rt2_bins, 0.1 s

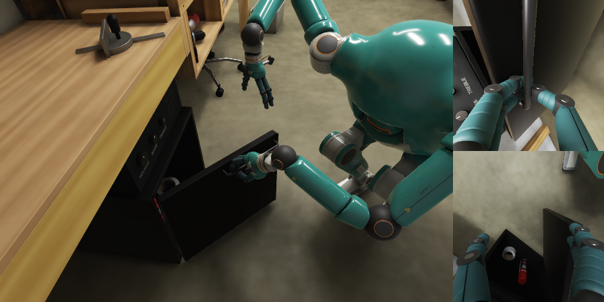R 340 -400 532, -3 1 -100, 0 100 1, 126, tips 0 -75 146, 12 74 147, -12 74 147. L 567 -233 409, 28 -70 -66, 1 69 -72, 0, tips 0 1 142, 12 -1 144, -12 -1 144. Camera 909 346 1175, -34 -62 -70, -82 56 -10

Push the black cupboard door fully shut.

0 128 128 128 128 128 128 0 128 128 128 128 128 128 128 128 128 132 145 127 129 120 120 254 128 131 130 128 125 130 128 125 130
